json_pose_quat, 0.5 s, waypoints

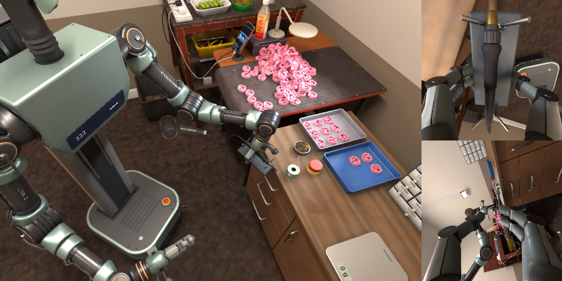R 489 -111 754, 47 88 -5, -26 8 -96, 24, tips 0 -21 146, 12 20 147, -12 20 147. L 544 333 725, -11 4 -99, -31 -95 -1, 64, tips 0 42 145, 12 -39 147, -12 -38 146. Camera 671 -288 1605, -30 54 -79, 88 47 -1
{"right": {"position": [0.489, -0.111, 0.754], "rotation": [0.684, -0.675, 0.267, -0.076], "gripper": 0.024, "thumb": [0.000, -0.021, 0.146], "index": [0.012, 0.020, 0.147], "middle": [-0.012, 0.020, 0.147]}, "left": {"position": [0.544, 0.333, 0.725], "rotation": [0.012, -0.986, 0.154, 0.057], "gripper": 0.064, "thumb": [0.000, 0.042, 0.145], "index": [0.012, -0.039, 0.147], "middle": [-0.012, -0.038, 0.146]}}

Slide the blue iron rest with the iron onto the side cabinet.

{"right": {"thumb": [0.000, -0.021, 0.145]}, "left": {"position": [0.556, 0.365, 0.710], "rotation": [0.007, -0.994, 0.109, 0.027], "gripper": 0.049, "thumb": [0.000, 0.018, 0.140], "index": [0.012, -0.016, 0.142], "middle": [-0.012, -0.017, 0.142]}}
